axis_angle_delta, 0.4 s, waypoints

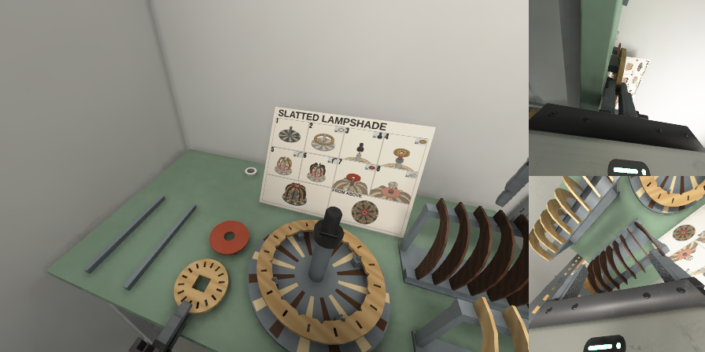R 340 -400 272, 1 0 -100, 72 70 0, 110. L 294 170 21, 94 -33 0, 0 0 100, 8. Base. Head 2 38. Camera 126 4 505, 78 3 -62, 4 -100 0

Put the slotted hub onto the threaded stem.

right position: 0.0 0.0 0.0
left position: 1.5 -2.6 10.1; rotation: -0.05 -0.18 -0.98 24.8; gripper: 0.0
